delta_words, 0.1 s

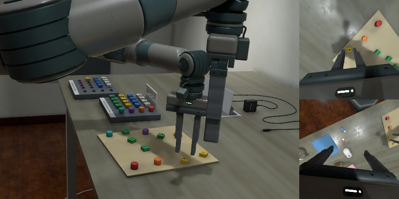R 134 252 669, 0 100 0, 21 0 98, 128. L 132 481 1030, -1 100 1, -96 -1 27, 34. Base. Camera 534, 2 31 95, 100 -5 0

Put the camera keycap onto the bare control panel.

R away 1 L right 1 down 7 ccw 1
